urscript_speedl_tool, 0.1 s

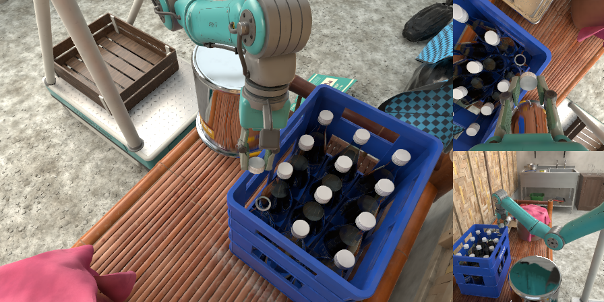R 44 461 272, -5 96 -29, -100 -5 0, 29. Camera 867, -2 85 53, 100 2 0

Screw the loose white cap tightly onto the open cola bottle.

speedl(in_tool([0.047, -0.084, 0.026, -0.25, -0.25, -0.59]), a=5)
rq_move(190)
